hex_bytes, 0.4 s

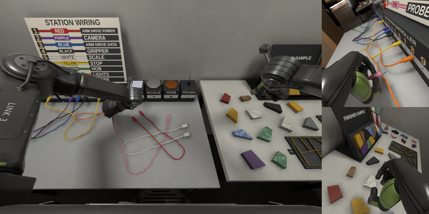R 419 390 383, -4 94 34, 100 0 9, 11, tips 17 28 106, 18 65 108, 7 43 74, -10 40 66, -22 39 59. L -251 541 400, -20 95 24, 98 17 12, 1, tips 18 -35 105, 19 -56 107, 7 -45 63, -10 -42 56, -22 -41 51. Base. Head 0 51. Camera 1414, 0 78 62, 100 0 0

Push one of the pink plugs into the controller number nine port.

800800800800800800E2C8008008008008008008008008008008008008008008008BB8D288781180885AFFF800800800800800800800800800800800800800800800800800800800800
